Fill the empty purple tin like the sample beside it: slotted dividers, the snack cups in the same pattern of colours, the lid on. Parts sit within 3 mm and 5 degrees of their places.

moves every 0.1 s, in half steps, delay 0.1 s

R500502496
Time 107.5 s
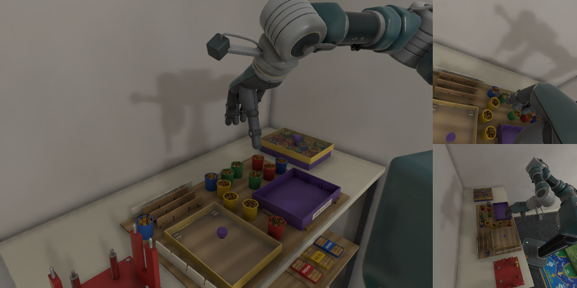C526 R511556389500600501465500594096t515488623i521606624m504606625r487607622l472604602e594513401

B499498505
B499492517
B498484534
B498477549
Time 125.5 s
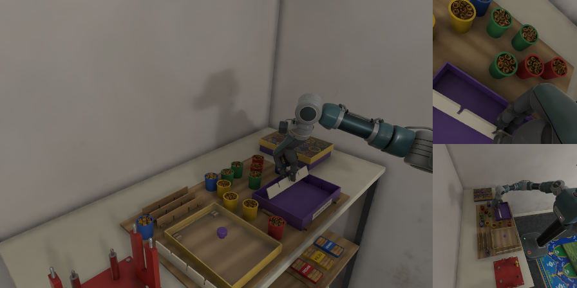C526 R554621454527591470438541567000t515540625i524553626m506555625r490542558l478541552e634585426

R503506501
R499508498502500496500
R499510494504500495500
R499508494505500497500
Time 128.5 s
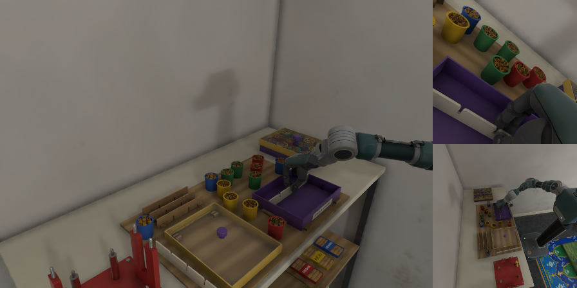C526 R556629452496600506433493574000t515540625i524554626m507555625r490542558l478541552e658587417

R500504496t500499500
Rt500498500i500502500m500502500
Rt500497500i500503500m500503500
Rt500494500i500506500m500506500r500500501l500500501
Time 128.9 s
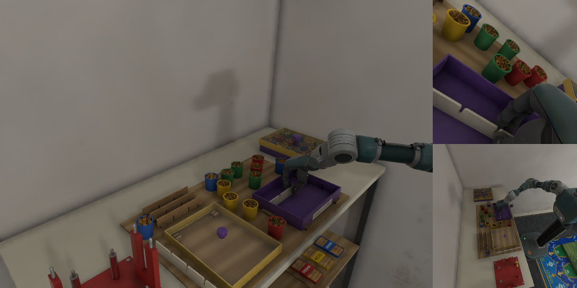C526 R556630452495600506434492574002t515538625i524555626m507556625r490542558l478541552e658587417

Rt500494499i499507499r500500503l500500503
Ri499505499m500503500r500499504l500499503
R501482497r500500504l500500503
R499458498t500501500i500499500m500499500r500498506l501498505e501476513
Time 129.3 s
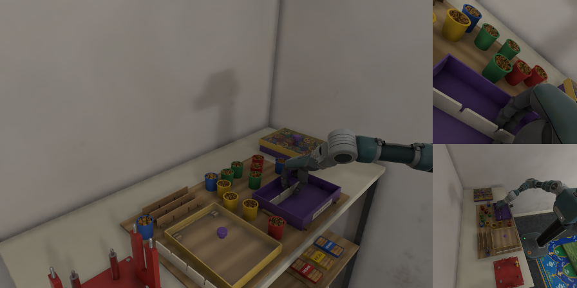C526 R556630452495600506434492574014t515533624i524562625m507562625r490542560l478541555e658587417

R496434493500496500500t500504500i500499500r500499504l501499504
R491422489500494500500t500500501i500501500r500499503
R475424473499486498500t500499500i500499500
R455440454498474497500t500499500
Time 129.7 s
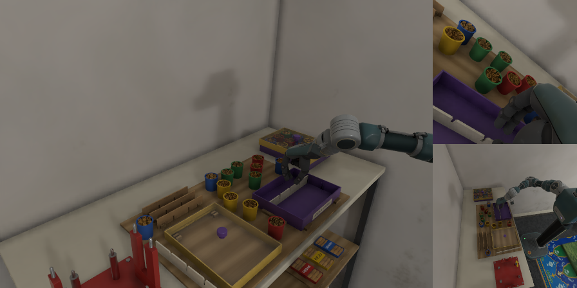C526 R556618452495600506432492573012t515534624i524561625m507561625r490540566l479539559e657583419

R431464434500460496500
R419484420500450496500
R412496412500446496500
R411500411500446496500
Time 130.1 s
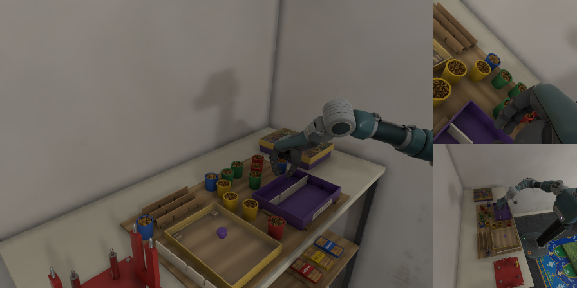C526 R543609440497600505415495553013t515533624i524560625m507561625r490540566l479539559e646585423

R411502411500446496500
R409502412499446494500
R409502412499446494500
R410500409500444496500
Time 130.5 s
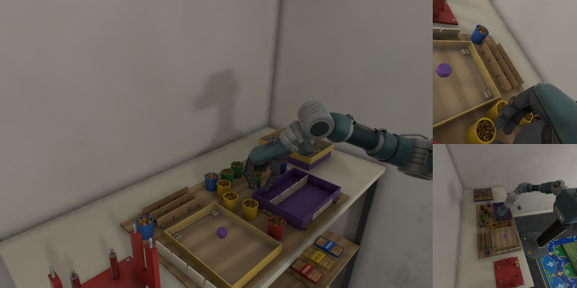C526 R525609422499600504401498517013t515533624i524560625m507561625r490540566l479539559e627590424

R412500408498444497500
R411500411498446497500
R411500411500446496500
R411500411500446496500
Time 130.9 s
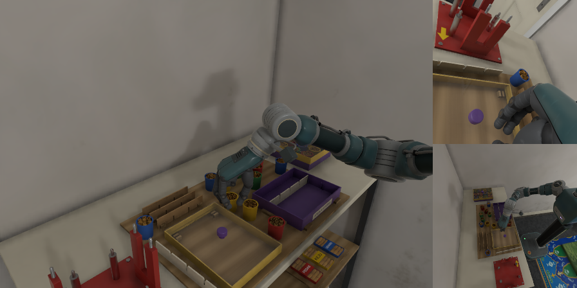C526 R507609404502600503403502477013t515533624i524560625m507561625r490540566l479539559e604590422

R414500411500446496500
R417502414500448496500
R429508426501456497500
R444516440499464498500
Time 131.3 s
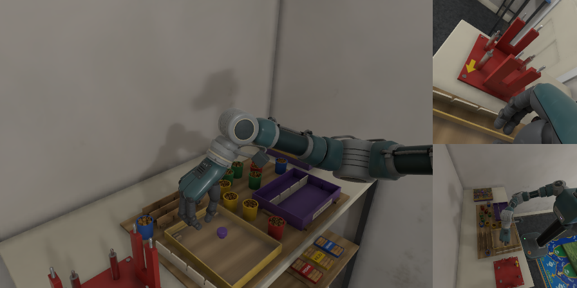C526 R489609386504600504419506442013t515533624i524560625m507561625r490540566l479539559e580586414

R462526459499476498500
R477536472500484500500
R488532484
R496516493500498500500
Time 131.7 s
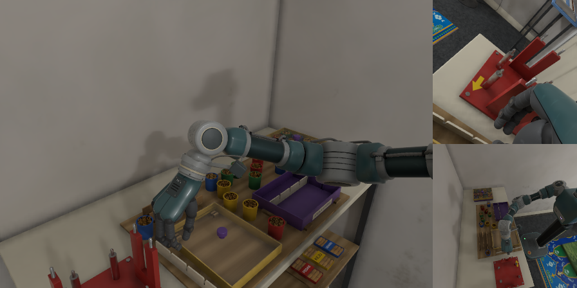C526 R480613377505600505432507427013t515533624i524560625m507561625r490540566l479539559e569585407

hold
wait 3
R501502497
R499502498
hold
